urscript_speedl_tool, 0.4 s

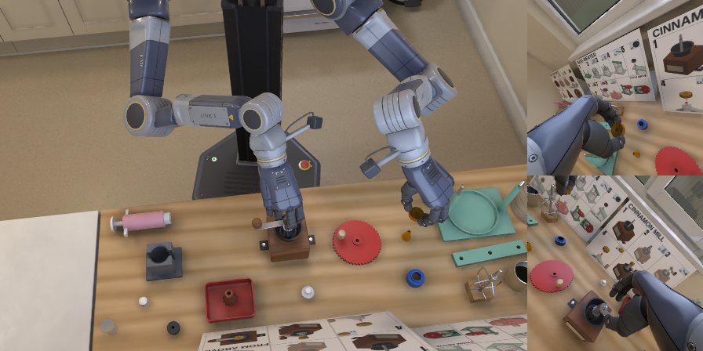R 34 959 492, 0 100 0, 32 -1 -95, 33, tips 15 23 124, 24 70 125, 6 70 125, -10 40 62, -21 39 56. L 287 889 450, -1 100 0, -72 0 69, 21, tips 15 -29 124, 23 -65 125, 7 -65 125, -11 -43 56, -22 -42 51. Base. Camera 1929, -2 85 52, 100 2 0

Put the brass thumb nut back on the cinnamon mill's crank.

speedl(in_tool([-0.081, -0.042, -0.045, 0.00, 0.00, 0.00]), a=5) # right
rq_move(169) # right
set_thumb([0.000, 0.000, 0.000]) # right
set_index([0.000, 0.000, 0.000]) # right
set_middle([0.003, 0.000, 0.001]) # right
set_ring([0.000, 0.000, 0.007]) # right
set_little([0.000, 0.000, 0.004]) # right
speedl(in_tool([0.086, 0.129, 0.029, 0.00, -0.01, -0.80]), a=5) # left
rq_move(241) # left
set_thumb([-0.001, -0.012, -0.004]) # left
set_index([0.000, 0.003, -0.001]) # left
set_middle([-0.001, 0.004, -0.003]) # left
set_ring([0.000, 0.000, 0.000]) # left
set_little([0.000, 0.000, 0.000]) # left
set_base([0.000, 0.000, 0.000])
